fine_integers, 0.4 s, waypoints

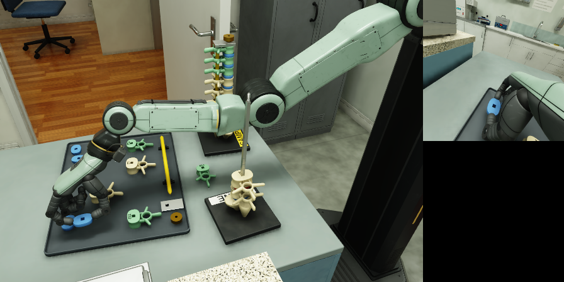R 880 19 50, 1 34 -94, 100 -3 0, 22, tips 22 27 129, 22 85 131, 8 52 83, -13 50 73. Base. Camera 766 610 686, -26 -75 -60, -95 32 0
88006,1901,4990,-20623,-20054,-3643,2238,2203,2718,12854,2231,8529,13067,807,5203,8286,-1339,4972,7315,0,0,0

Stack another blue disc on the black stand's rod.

87998,1917,14812,-20623,-20055,-3643,2048,2202,2827,12806,2231,8335,12952,805,5203,8274,-1336,4975,7305,3,0,-5
